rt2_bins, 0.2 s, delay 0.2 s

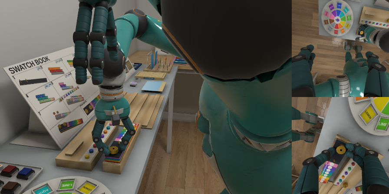R 407 91 74, 1 0 -100, 92 39 1, 26, tips 0 -22 146, 12 21 146, -12 21 147. L 375 250 345, 0 0 -100, 0 -100 0, 126, tips 0 75 145, 12 -74 147, -12 -74 147. Base. Camera 266 624 431, 9 -93 -36, -99 -10 0

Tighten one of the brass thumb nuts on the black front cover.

0 129 128 128 128 128 216 202 128 128 128 128 128 128 128 128 128 128 128 128 128 128 128 0 128 128 128 128 128 128 128 128 128 128 128 128
